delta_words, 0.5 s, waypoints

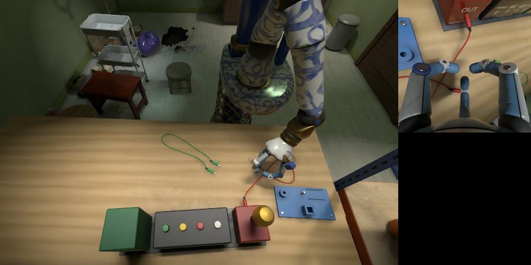R 211 635 246, -48 79 -39, -73 -12 67, 22, tips 0 -19 133, 16 9 132, -17 10 133. Base. Camera 1516, -1 84 55, 100 1 0

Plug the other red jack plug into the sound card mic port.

R right 28 down 18 away 35 tipaway 4 cw 33 tipright 3 open 1i500500500m500500500 B500500500
